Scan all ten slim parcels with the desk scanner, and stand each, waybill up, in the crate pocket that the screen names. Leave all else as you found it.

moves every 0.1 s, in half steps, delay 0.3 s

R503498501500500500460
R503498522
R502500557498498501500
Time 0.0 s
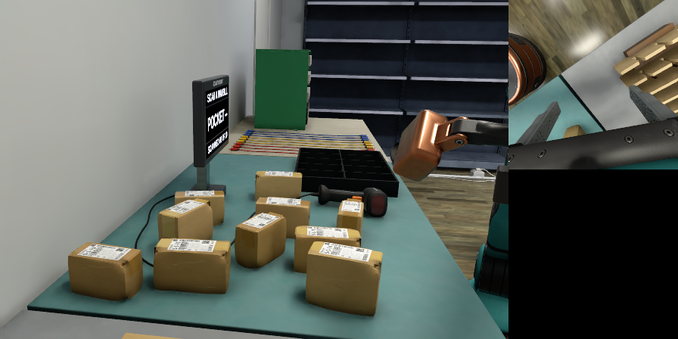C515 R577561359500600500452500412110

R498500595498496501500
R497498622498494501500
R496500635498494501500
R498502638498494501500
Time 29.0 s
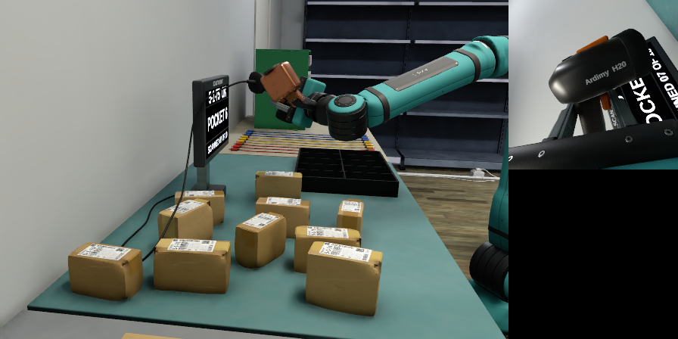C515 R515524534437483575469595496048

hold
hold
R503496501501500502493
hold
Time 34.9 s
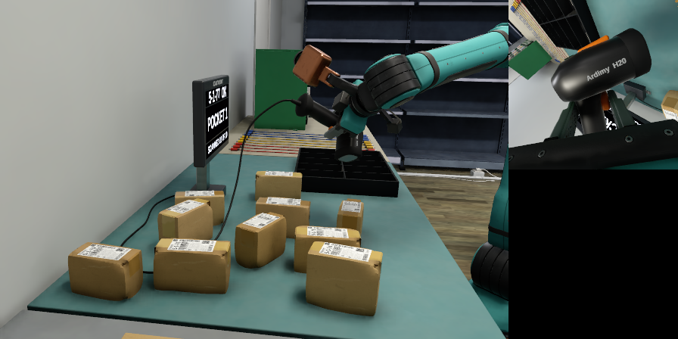C515 R546542508467550580470575441045

R516514513482502495500
R529534526462504489500
R544552541444504484500
R551562545433506482500
R554566546429506480500
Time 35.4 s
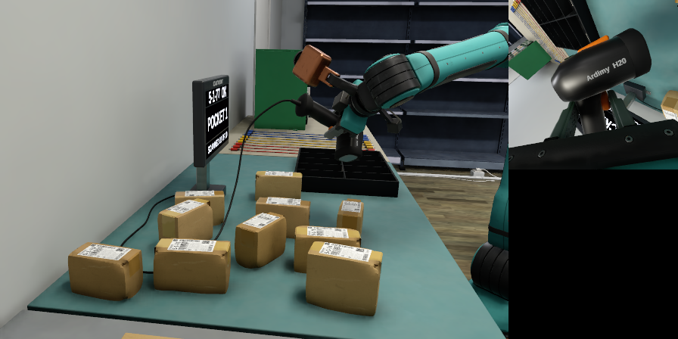C515 R546543508468551579471574440045

R556570544426506479500
R555576543426506479500
R556580542426508479500
R555590540428508478500
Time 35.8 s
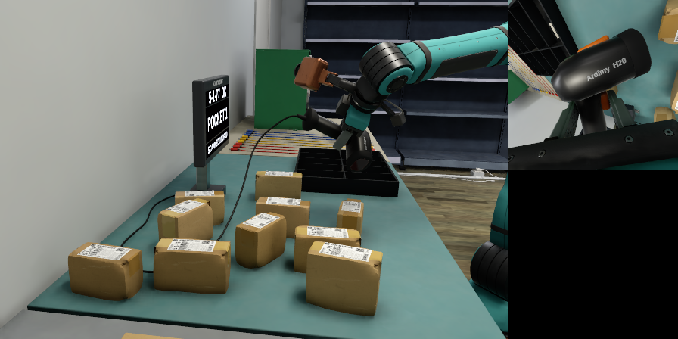C515 R554553516477578558475553419045

R553598539432506480500
R544606533441506484500
R534612526455504487500
R522606514473502492500
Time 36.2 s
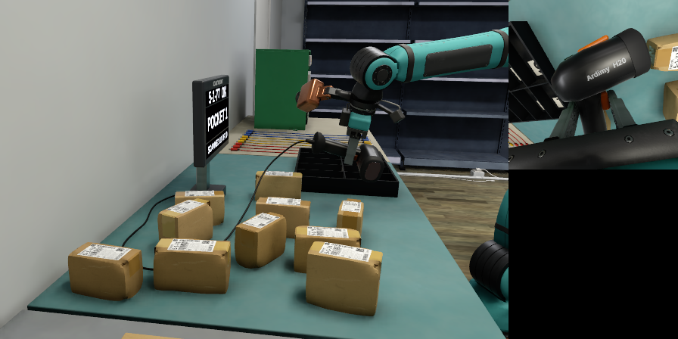C515 R563567523491597521476518405045

R512596507
R507574503
R504556499498500501500
R503532501
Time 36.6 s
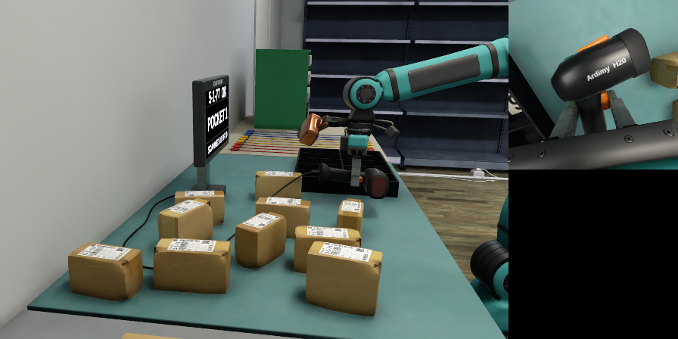C515 R569585528499600492474492404045

R503514501500502500519
hold
R503500501500500500500
R502498499
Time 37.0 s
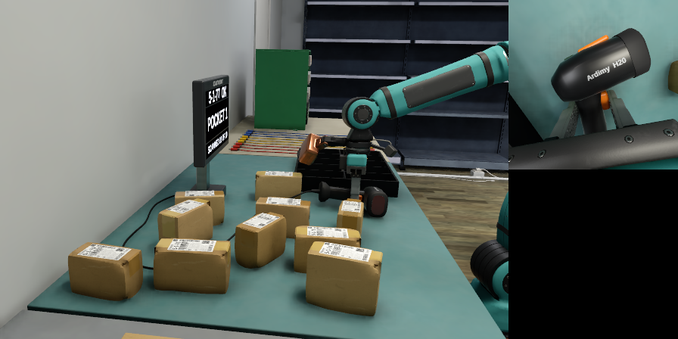C515 R569597528500599490474490404045

hold
hold
hold
hold
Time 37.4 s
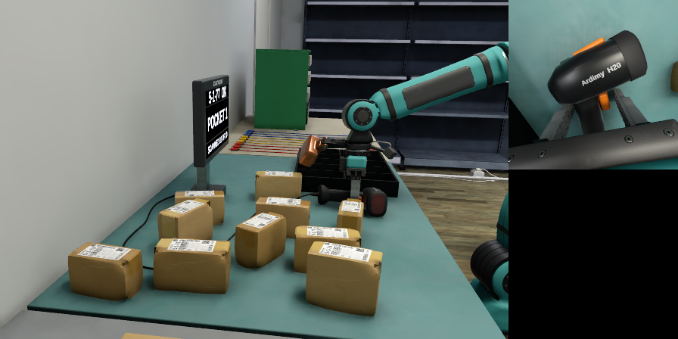C515 R569597528500599490474490404064

R500500500
hold
hold
R502498499
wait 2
R502458503
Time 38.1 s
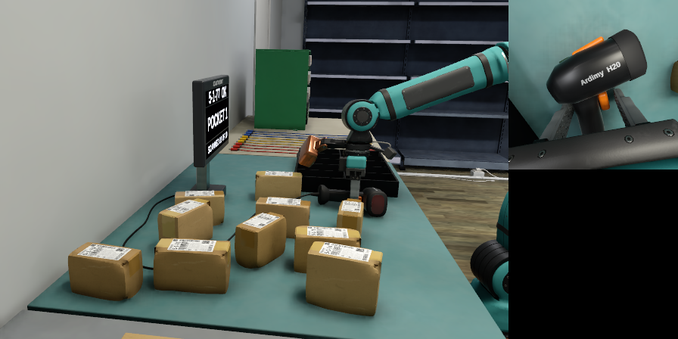C515 R569597528500599490474490404064

R502416506
R501378504
R498370494501500502507
R488390460501502502500
R480418422505502504500
R469454388505504504500
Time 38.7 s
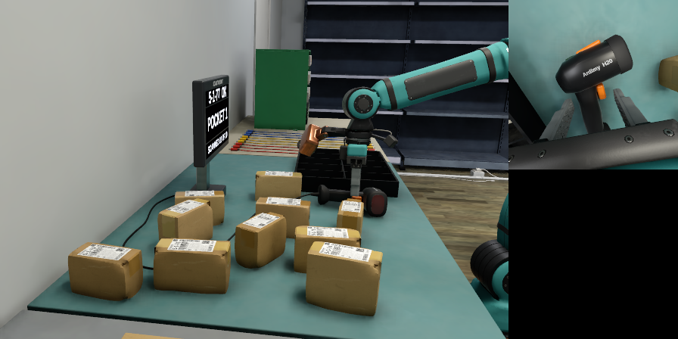C515 R569587528500599490474490404064

R465478372506504506500
R464492366504504507500
R464498363504504507500
R465498360503504508500
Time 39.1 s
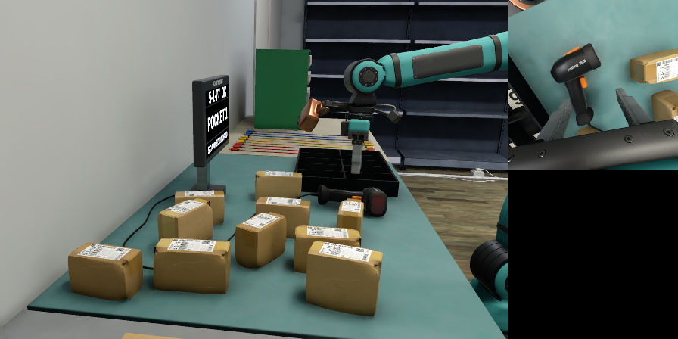C515 R566572519498600492473492404071

R465500360504504507500
R465500360504504507500
R463500361504504507500
R464500363503504508500
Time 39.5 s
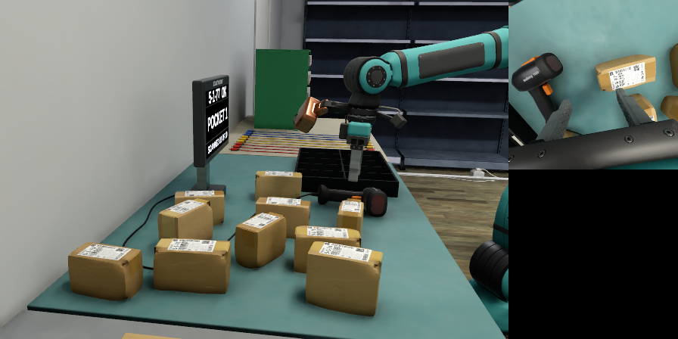C515 R560571496494600496471494405071

R464500363502504506500
R464498363503504505500
R464498363504502507500
R465498365504502507500
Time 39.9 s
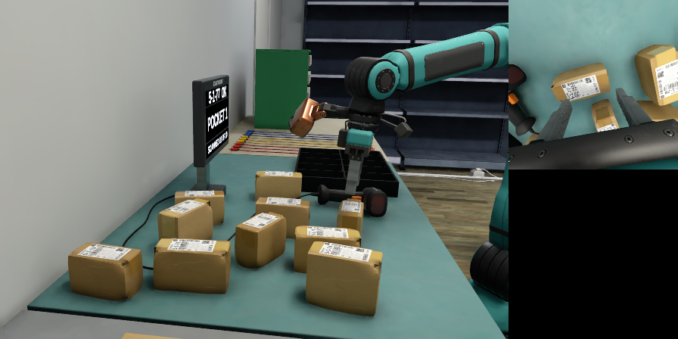C515 R554571476491600499469496405071

R465498365504504507500
R465498365504504507500
R466498366504504507500
R468498372504504507500
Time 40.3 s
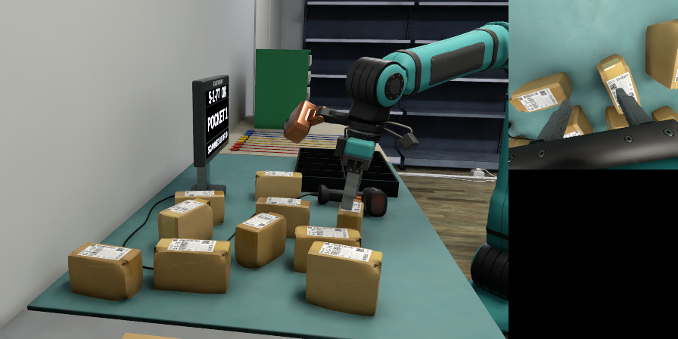C515 R547571451487599502467498406071

R470498383
R474498400502502506500
R481498421501502504500
R490498452
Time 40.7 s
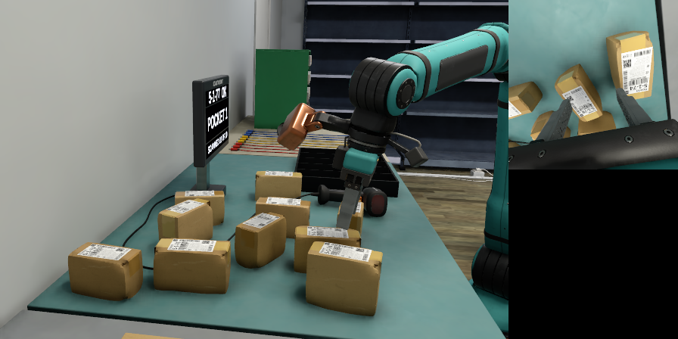C515 R542571431484598506465500406071

R496498476
R500496493500500500500
hold
hold
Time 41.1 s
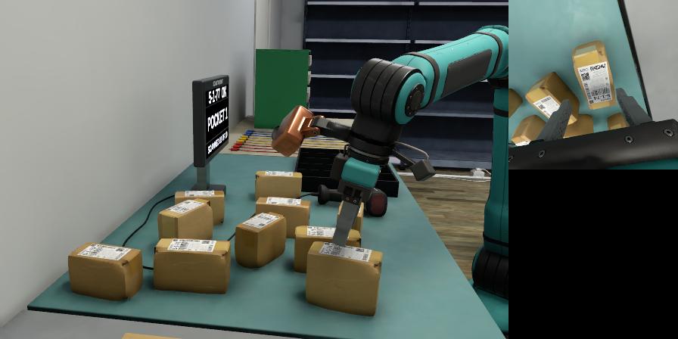C515 R538571415481598507464500407071

hold
R503524501500500500496
R502552499
R502572499
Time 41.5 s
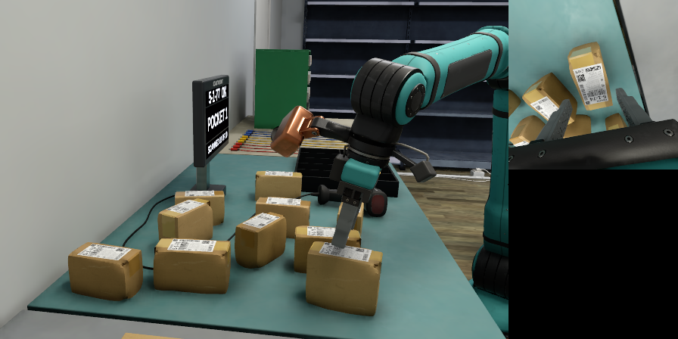C515 R537571413481598508463500407071

R502574499
R503562501
R504548499
R503528501
